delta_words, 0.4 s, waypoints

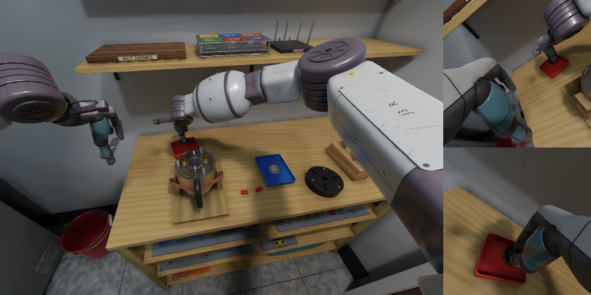R -186 525 657, -1 100 4, -21 -4 98, 0, tips 21 44 153, 24 74 155, 9 55 79. L -318 339 385, -1 100 0, 18 0 -98, 60, tips 22 -3 153, 21 -110 155, 8 -56 79. Base. Head -10 42. Camera 618, 0 67 74, 100 0 0

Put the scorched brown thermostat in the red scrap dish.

R left 5 down 31 away 14 tipaway 1t504520493i503480493m500500500 L right 0 tipaway 0 close 15t500477500i501521500m500500500 B500500500 E499500
